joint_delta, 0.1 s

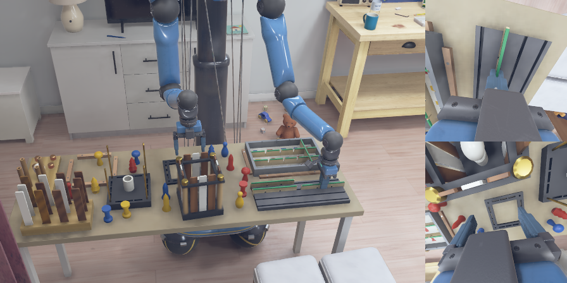R joints -10 -2 122 0 -114 10, 417 -157 162, 10 2 -99, 0 -100 -2, 94. L joints 19 23 66 0 -89 71, 544 374 31, 0 0 -100, 100 0 0, 4. Torso joints 736. Base. Camera 1804 -274 1226, -80 12 -59, 14 99 1

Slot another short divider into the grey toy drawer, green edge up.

L500500503500498500496 B500500500
